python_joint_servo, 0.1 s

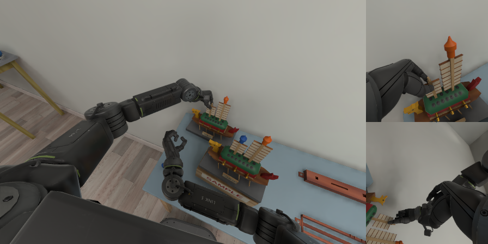R joints 24 5 -84 97 -69 -69 11, 437 112 221, 94 -34 -8, 35 91 23, 10, tips 15 23 91, 15 56 92, 5 36 62, -9 34 55, -18 33 50. L joints 60 22 -71 67 62 -38 36, 650 17 186, -4 -43 -90, -97 24 -7, 0, tips 13 -31 104, 13 -47 105, 5 -38 53, -8 -37 47, -19 -35 42. Torso joints 851. Base. Head 15 52. Camera 126 20 714, 59 15 -79, 25 -97 0
right.servo_j([0.416, 0.094, -1.459, 1.697, -1.200, -1.199, 0.183])
right.gripper.move(0.010)
right.move_thumb(0.015, 0.023, 0.091)
right.move_index(0.015, 0.056, 0.092)
right.move_middle(0.005, 0.036, 0.062)
right.move_ring(-0.009, 0.034, 0.055)
right.move_little(-0.018, 0.033, 0.050)
left.servo_j([1.048, 0.382, -1.240, 1.169, 1.076, -0.655, 0.628])
left.gripper.move(0.000)
left.move_thumb(0.013, -0.031, 0.104)
left.move_index(0.013, -0.047, 0.105)
left.move_middle(0.005, -0.038, 0.053)
left.move_ring(-0.008, -0.037, 0.047)
left.move_little(-0.019, -0.035, 0.042)
torso.move(0.851)
base.move(0.000, 0.000, 0.000)
head.move(0.254, 0.909)

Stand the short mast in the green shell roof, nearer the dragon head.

right.servo_j([0.386, 0.244, -1.512, 1.841, -1.250, -1.138, 0.285])
right.gripper.move(0.011)
right.move_little(-0.017, 0.033, 0.049)
left.servo_j([1.049, 0.381, -1.241, 1.170, 1.074, -0.658, 0.630])
left.move_thumb(0.013, -0.030, 0.104)
left.move_index(0.013, -0.048, 0.105)
